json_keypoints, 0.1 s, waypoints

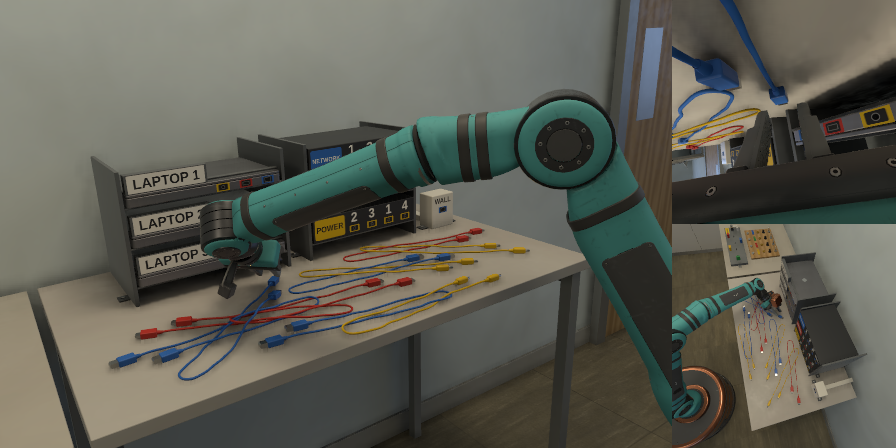R 742 503 38, 61 -47 -64, 61 79 0, 28. Camera -329 789 471, 88 -37 -30, -40 -92 -5
{"arm": {"points": [668.8, 558.5, 115.2, 727.0, 483.4, 38.1, 756.6, 521.8, 38.2]}}

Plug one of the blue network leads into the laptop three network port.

{"arm": {"points": [675.8, 557.3, 101.2, 731.2, 480.5, 23.6, 761.8, 518.1, 23.3]}}
